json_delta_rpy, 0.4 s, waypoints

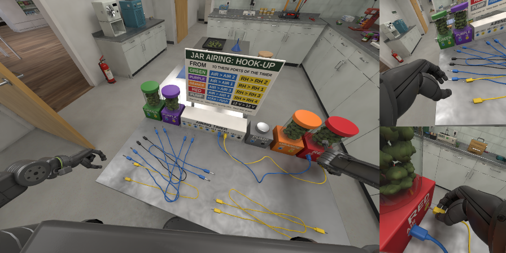R 435 -642 46, 41 -11 -90, -27 -96 0, 9, tips 13 29 104, 20 50 105, 6 50 104, -9 36 47, -18 35 42. L 331 398 141, 4 -37 -93, -100 -9 -1, 21, tips 13 -22 105, 20 -56 106, 5 -56 105, -8 -34 56, -18 -33 50. Base. Head 4 50. Camera 128 5 654, 64 4 -77, 7 -100 0

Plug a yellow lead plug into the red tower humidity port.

{"right": {"position": {"x": 11.1, "y": -2.9, "z": 0.6}, "grip": 0.00, "thumb": {"thumb_x": 2.4, "thumb_y": 18.7, "thumb_z": -7.3}, "index": {"index_x": -1.9, "index_y": -9.9, "index_z": -4.0}, "middle": {"middle_x": -0.8, "middle_y": -9.0, "middle_z": -4.0}, "ring": {"ring_x": -0.3, "ring_y": -0.5, "ring_z": -0.4}, "little": {"little_x": 0.6, "little_y": -0.8, "little_z": 0.7}}, "left": {"position": {"x": -0.2, "y": 0.1, "z": 0.0}, "rotation": {"roll": -0.1, "pitch": 0.0, "yaw": 0.0}, "thumb": {"thumb_x": 0.1, "thumb_y": 0.2, "thumb_z": 0.0}, "index": {"index_x": 0.0, "index_y": -0.2, "index_z": 0.0}, "middle": {"middle_x": 0.0, "middle_y": 0.5, "middle_z": -0.2}, "ring": {"ring_x": -0.1, "ring_y": -0.3, "ring_z": 0.5}, "little": {"little_x": 0.2, "little_y": -0.1, "little_z": 0.0}}, "base": {"forward": 0.0, "left": 0.2, "turn_left": 0.0}}
